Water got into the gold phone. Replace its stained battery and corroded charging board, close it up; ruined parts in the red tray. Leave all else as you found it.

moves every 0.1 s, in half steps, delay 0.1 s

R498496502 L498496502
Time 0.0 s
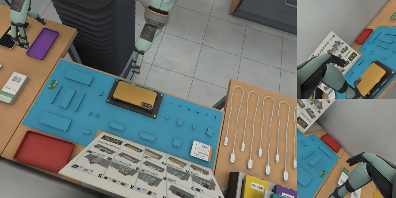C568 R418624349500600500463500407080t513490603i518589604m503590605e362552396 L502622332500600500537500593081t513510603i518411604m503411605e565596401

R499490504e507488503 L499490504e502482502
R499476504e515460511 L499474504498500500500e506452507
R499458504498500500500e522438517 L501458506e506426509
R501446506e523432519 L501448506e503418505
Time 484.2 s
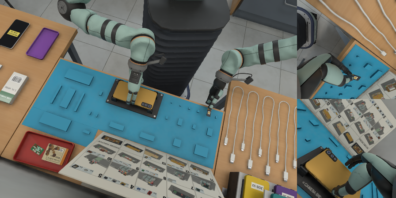C568 R498666320500600499470499405057t513505604i517575605m503575605e441627382 L572670310457506410505401491000t514465604i515456605m505462552e641593346

Rt500503500i500498500
Ri500496500m500495500
R500496502t500510499i500493499m500495499
Rt500499500i500499500m500498500
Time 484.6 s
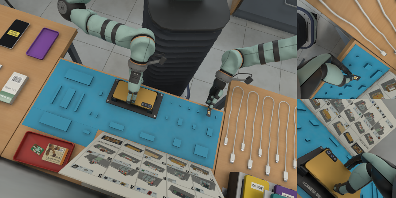C568 R498666320500600499470499405050t513509604i517571605m503572605e441627382 L572670310457506410505401491000t514465604i515456605m505462552e641593346

Rt500498500
hold
hold
hold
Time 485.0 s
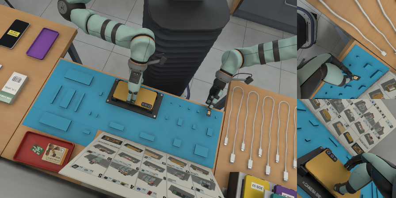C568 R498666320500600499470499405049t513508604i517570605m503571605e441627382 L572670310457506410505401491000t514465604i515456605m505462552e641593346

hold
R500500502
R500502502
R500504502
R500504502
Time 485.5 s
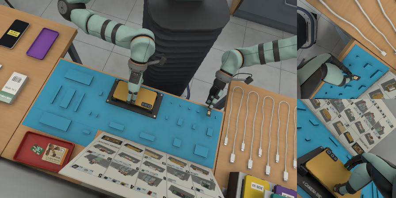C568 R498667320500600499470499405050t513508604i517570605m503570605e441627382 L572670310457506410505401491000t514465604i515456605m505462552e641593346

R500506502
R500510502
R500514502e499498496
R500518502e499498496
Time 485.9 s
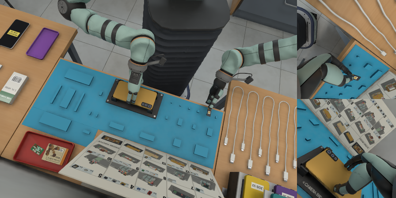C568 R498667320500600499470499405050t512508604i517570605m503570605e441627381 L572670310457506410505401491000t514465604i515456605m505462552e641593346

R500520502i501500500e500502500
Re500502502
R500512502m501501501
R500500502
R500488502
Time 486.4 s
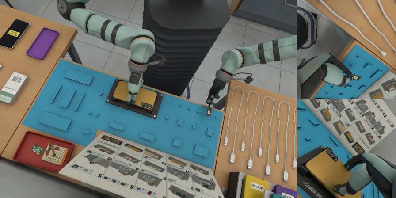C568 R498667320500600499470499405050t512508604i517570605m503570605e441627381 L572670310457506410505401491000t514465604i515456605m505462552e641593346

R500476502
R501476504
R501486504m500500499
hold
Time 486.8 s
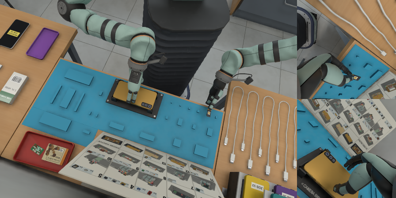C568 R498664320500600499470499405050t513508604i518570605m504571606e441627381 L572670310457506410505401491000t514465604i515456605m505462552e641593346

hold
hold
R491482504t500495500i500505500m500505500 L486496511502500500500
R479466509 L469494525506500499500
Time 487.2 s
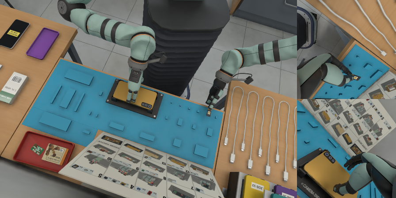C568 R498662320500600499470499405052t513507604i518571605m504572605e441627381 L570670311457506410505401491000t514465604i515456605m505462552e640594346

R463458517e465472510 L450494540509500496500
R447456520502500500500e451458517 L433492550511500495500
R449464518e455458520 L424492554512500497500
R460472513e467466516 L421492559514500497500
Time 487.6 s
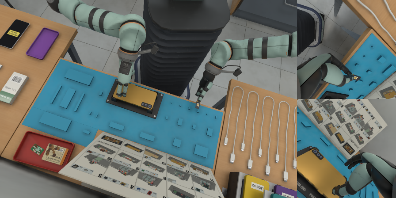C568 R488654323500600500470500405059t513503604i518575605m504576605e431619385 L557669321457515411503402482000t514465604i515456605m505462552e631597343

R481484508e481482508 L421492557513500495500
R497494505 L422494553511502495500
L426494543510502498500
L428496535508500498500
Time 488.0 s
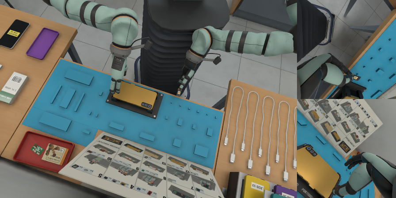C568 R485652324500600500470500405060t513503604i518575605m504576605e429616387 L539669332457524413499404474000t514465604i515456605m505462552e615603342

L432498528
L437498520
L440498516
L443500513
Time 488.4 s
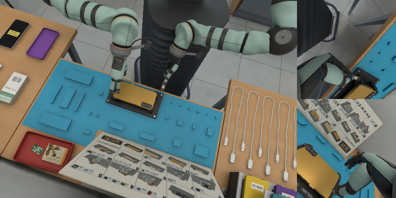C568 R485652324500600500470500405060t513503604i518575605m504576605e429617387 L524669336457526413499404472000t514465604i515456605m505462552e602607344

L453500509
L467498501
L484498500
hold
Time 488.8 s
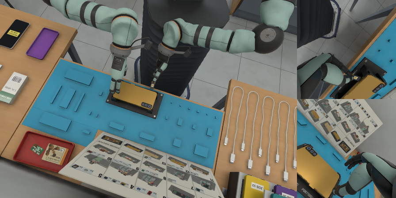C568 R485652324500600500470500405060t513503604i518575605m504576605e429617386 L516669336457526413499404472000t514465604i515456605m505462552e595609346

hold
hold
L502496500504502499500
L502494500506502499500
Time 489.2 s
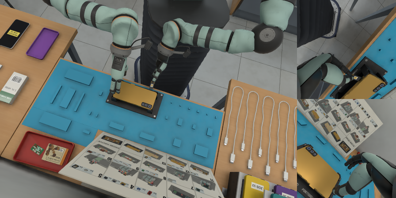C568 R485652324500600500470500405060t513503604i518575605m504576605e429617386 L516669336457527414498404471000t514465604i515456605m505462552e595608345

L500496500505504497500
L500496498505504497500
L502494498505504497500
L502496498505504497500
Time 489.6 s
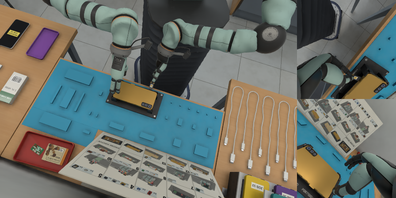C568 R485652324500600500470500405060t513503604i518575605m504576605e429617386 L516669336455532416495406467000t514465604i515456605m505462552e595606344

hold
L502496500
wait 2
L500498500
L500498498
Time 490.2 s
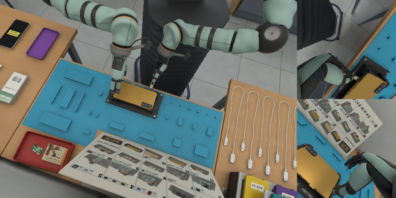C568 R485652324500600500470500405060t513503604i518575605m504576605e429617386 L516669335455533417494406466000t514465604i515456605m505462552e595605343

L502498498
L502498498
L502498498
L500498500
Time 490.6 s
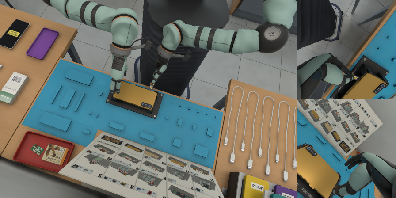C568 R485652324500600500470500405060t513503604i518575605m504576605e429617386 L516669334455533417494406465000t514465604i515456605m505462552e595605343

L500498500
L500498500
hold
L502498502500500502500
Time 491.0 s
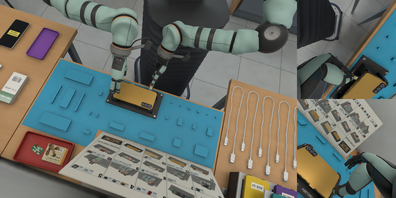C568 R485652324500600500470500405060t513503604i518575605m504576605e429617386 L515670334455533417494406466000t514465604i515456605m505462552e595605343

hold
L502496502
hold
L500498502496500501500
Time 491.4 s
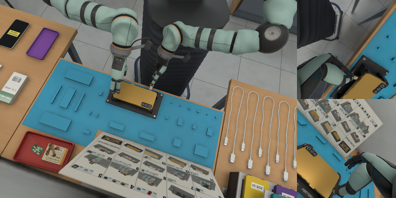C568 R485652324500600500470500405060t513503604i518575605m504576605e429617386 L515670334454533417495406465000t514465604i515456605m505462552e595605343

L500500502492500502500
L503502503490500502500
L503502503491500504500
L502502502491500504500
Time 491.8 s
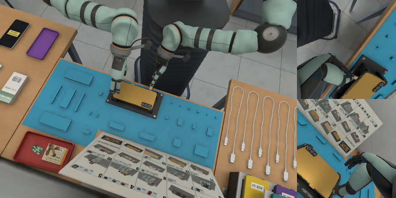C568 R485652324500600500470500405060t513503604i518575605m504576605e429617386 L515670334454528416496405471000t514465604i515456605m505462552e595607344

L500500502490500502500
L500500502492500502500
L500502502493500504500
L502502502491500504500
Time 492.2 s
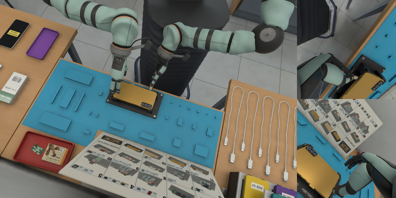C568 R485652324500600500470500405060t513503604i518575605m504576605e429617386 L515671334453522414498403477000t514465604i515456605m505462552e595609346

L502500502490500502500
L500500500492500502500
L500500498492500502500
L501500494
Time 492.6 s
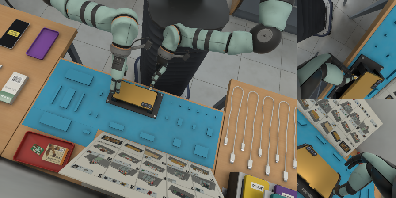C568 R485652324500600500470500405060t513503604i518575605m504576605e429617386 L515671333453515413500401483000t514465604i515456605m505462552e594611347

L500498492
L498498490
L497498488
L497496488
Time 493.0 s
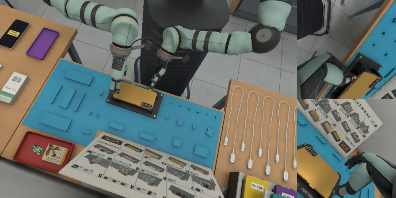C568 R485652324500600500470500405060t513503604i518575605m504576605e429617386 L514672331453514413500401484000t514465604i515456605m505462552e594610347

L498496490
hold
hold
hold
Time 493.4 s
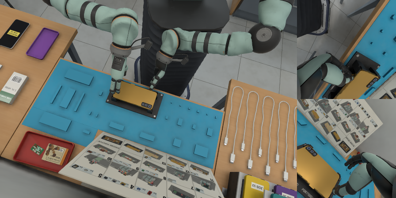C568 R485652324500600500470500405060t513503604i518575605m504576605e429617386 L514671329453514413500401484000t514465604i515456605m505462552e594609346

Lt501496499i500505498
Lt500501500i500501500
Li500499500
Lt500501500i500498500
Lt500501500
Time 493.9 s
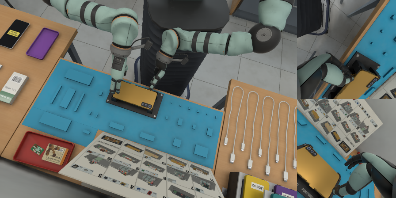C568 R485652324500600500470500405060t513503604i518575605m504576605e429617386 L514671329453514413500401484000t514467604i514455605m505462552e594609346

hold
L503498503
L504498507m500500501
L505496511498500502500t500501500i500499500m500500502
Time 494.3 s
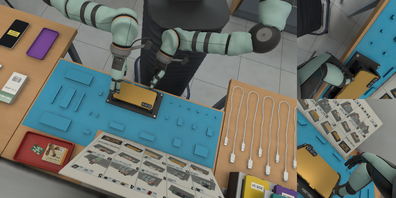C568 R485652324500600500470500405060t513503604i518575605m504576605e429617386 L514672329453514413500401484000t514468604i514453605m505462552e594609346

L505496511495498503500t499502500i499498500m500501506
L504498509495496503500m500503506
L504500509495496503500m500501506
L504500509495496503500m500499503
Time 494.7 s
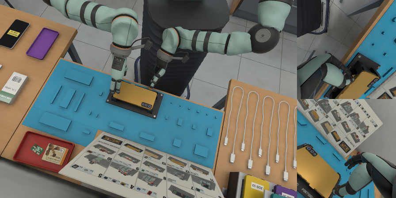C568 R485652324500600500470500405060t513503604i518575605m504576605e429617386 L515671331455510412502401487000t513469604i514452605m506464558e594612348

L504498509493496504500m500499503
L502498508495498503500
hold
hold
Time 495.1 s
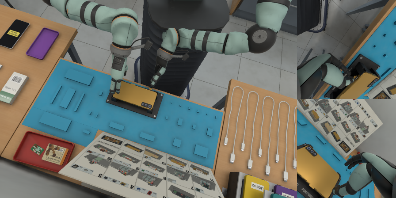C568 R485652324500600500470500405060t513503604i518575605m504576605e429617386 L515672332456506410505400491000t513469604i513451605m506463562e594614350

L502490502
L502484500e498490492
L502486498
L501490496
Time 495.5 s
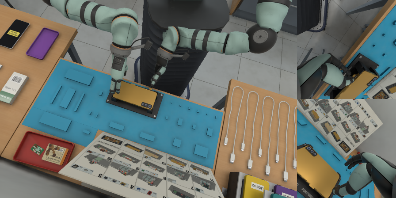C568 R485652324500600500470500405060t513503604i518575605m504576605e429617386 L515670332456506410505401491000t513469604i513451605m506463562e594613348

L499492494
L498496492
L498498492
L499496494
